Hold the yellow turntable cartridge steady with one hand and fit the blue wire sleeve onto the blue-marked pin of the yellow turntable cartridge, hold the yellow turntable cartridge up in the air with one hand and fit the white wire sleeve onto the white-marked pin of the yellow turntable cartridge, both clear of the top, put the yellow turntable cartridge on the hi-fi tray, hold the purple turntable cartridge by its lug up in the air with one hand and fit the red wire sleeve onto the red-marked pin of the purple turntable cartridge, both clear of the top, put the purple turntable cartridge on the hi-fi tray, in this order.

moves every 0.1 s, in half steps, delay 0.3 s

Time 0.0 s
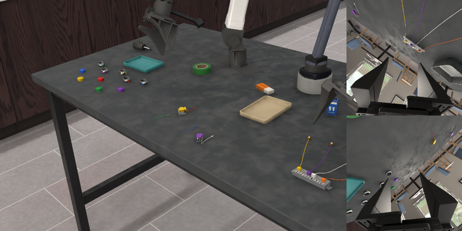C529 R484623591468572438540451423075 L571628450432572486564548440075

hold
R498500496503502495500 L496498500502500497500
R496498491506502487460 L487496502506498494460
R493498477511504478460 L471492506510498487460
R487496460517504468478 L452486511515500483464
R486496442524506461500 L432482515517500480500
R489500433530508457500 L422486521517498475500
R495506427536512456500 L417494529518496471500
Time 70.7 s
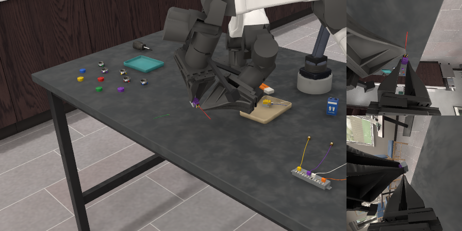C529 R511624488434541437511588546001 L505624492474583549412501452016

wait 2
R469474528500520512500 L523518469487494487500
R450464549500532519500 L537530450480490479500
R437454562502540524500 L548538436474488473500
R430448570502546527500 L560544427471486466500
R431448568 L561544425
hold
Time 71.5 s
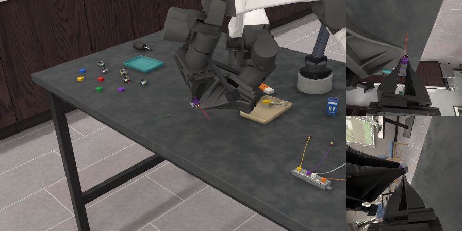C529 R511624489432541439511588546001 L505624492474584548413501451016

hold
R436450564 L558542430
R445456553501534522500 L548536440478488475500
R457464540499526518500 L536526452482492480500
R470472526499518513500 L523518465488494486500
R483480513498510508500 L512506479492496493500
R499490497497500501500 L500492500499500502500
R514498485498492496500 L487478518507504509500
R518500483498490496500 L485476521507504511500
R514500485 L486476520505504510500
R504496493498496499500 L491484507501500505500
R494494499498502499500 L496488495499498502500
R493492500499502502500 L497490493
hold
L498490496
hold
R497492498497500501510
R497492498497500501507
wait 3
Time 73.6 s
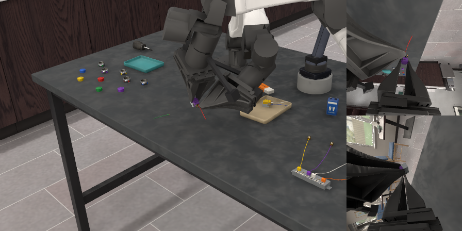C529 R511623488432539438510589545011 L505624493474583549412501452016

hold
R504490509500502500500
R511482516 L498490499499500502500
R517480522500504500500
R521478527 L497488498498500503500
R528474531 L495482490496500507500
R530474535498502499500 L495474478491498511500
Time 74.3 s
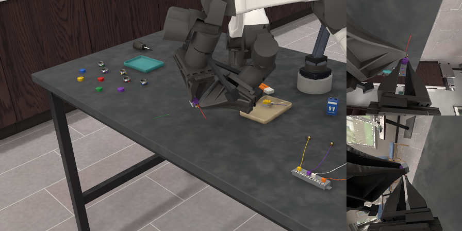C529 R511623488433540438510588546007 L504624493474583549412501452016

R514478543500502493500 L505474461488496512500
R490484559504500486500 L518480443483494509500
R463484585506502478500 L542490423479490504500
R443486606506502471538 L565500415476490502500
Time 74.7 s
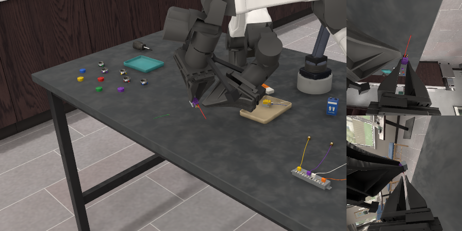C529 R514623490432540438511588546007 L504624492474583549412501452016

R419484619503504464500 L584510441473498498500
R407484619500506461500 L599516478472508497500
R402468597498504461500 L604516521473514495500
R401458571496502465500 L606516549474516493500
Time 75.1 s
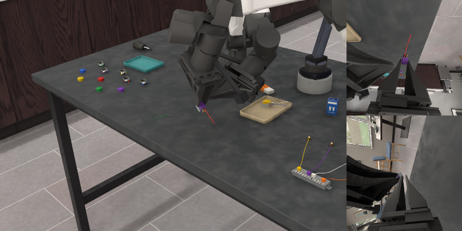C529 R512620498435545439516587548018 L510625486474586544414500449016

R399470547501500468500 L606514573473520495500
R396482526501500471500 L607516586471522494500
R403480507502496473500 L600518586467522497500
R414482492503492476500 L587520588463522496500
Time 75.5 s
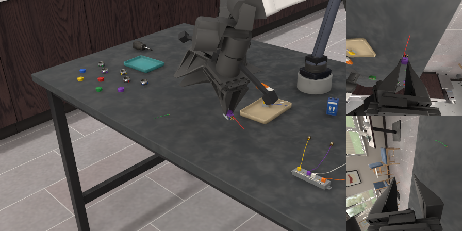C529 R493615516438554443532583545045 L529630487484592535412503453016

R445500479505488473500 L558530598462522498500
R482522468506486471500 L530542602463522499500
R523536462509482470500 L509548594467518501500
R547540461508482475500 L500556577472514500500
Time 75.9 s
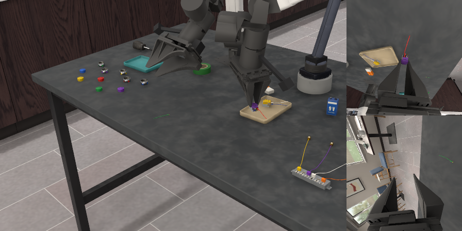C529 R478609519441558443541582540045 L544634501495596526406504466016

R547536468508486479500 L491548558477508503500
R543528475506488483500 L482526541486504508500
R531520479 L476508525
hold
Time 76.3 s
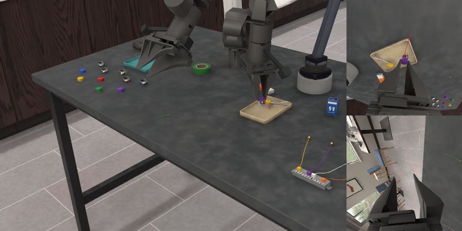C529 R476610514451564441547577544045 L552641518503599511402505482016

R508504491500498496500 L483500506499498506500
R502496497498500499500 L490498501498500503500
L493498500499500502500
R500496496
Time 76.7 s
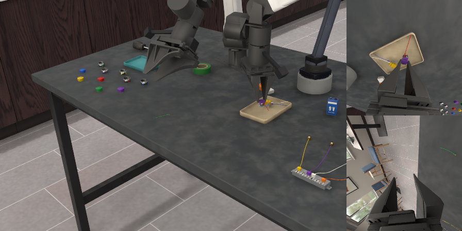C529 R479612513455566440548575546045 L551643521502600508401503483016

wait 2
L497518498495498501500
L499538495491498499500
L500548493489498498500
L501558491
L502554492
L500542496493498500500
L496530500
